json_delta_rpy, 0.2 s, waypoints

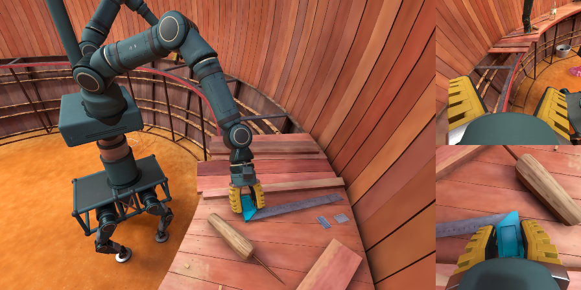R 316 -774 18, -17 -58 -79, -96 29 0, 38. L 528 102 238, 6 -94 -32, -91 9 -41, 87. Camera 58 -1041 479, 42 70 -57, 86 -51 0

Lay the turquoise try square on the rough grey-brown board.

{"right": {"position": {"x": 0.0, "y": 0.0, "z": 2.5}, "rotation": {"roll": 0.0, "pitch": 0.1, "yaw": 0.0}, "grip": 0.32}, "left": {"position": {"x": 0.2, "y": 0.0, "z": -0.2}}}
